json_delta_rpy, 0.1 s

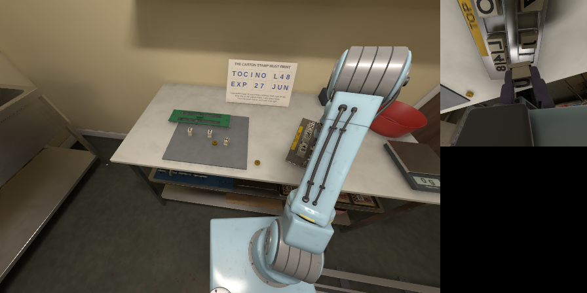R 464 -269 896, 0 1 -100, -43 -90 -1, 25. Base. Camera 16 182 1450, 63 -2 -78, -4 -100 0

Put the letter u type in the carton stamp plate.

{"arm": {"position": {"x": -0.2, "y": -4.5, "z": -3.7}, "rotation": {"roll": -0.1, "pitch": 0.0, "yaw": -1.8}, "grip": 0.00}}
